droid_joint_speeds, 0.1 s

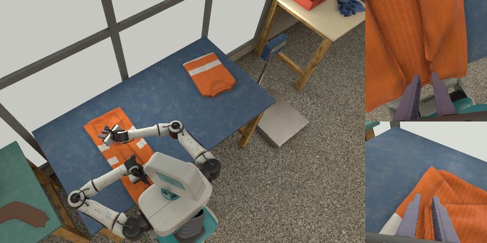R joints 84 5 -90 68 -135 52 55, 694 89 80, 71 30 -64, 39 -92 0, 22. L joints 87 29 -85 126 -79 79 88, 259 15 58, -21 -23 -95, -11 -96 26, 22. Torso joints 271. Base. Camera -229 217 1684, 37 -32 -87, -62 -79 3

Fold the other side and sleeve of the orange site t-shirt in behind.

[0.20, 0.27, 0.13, 0.54, 0.12, 0.35, 0.07, 0.83, 0.18, 0.14, 0.24, -0.07, 0.35, 0.21, -0.15, 0.83, 0.000, 0.000, 0.000, 0.00]
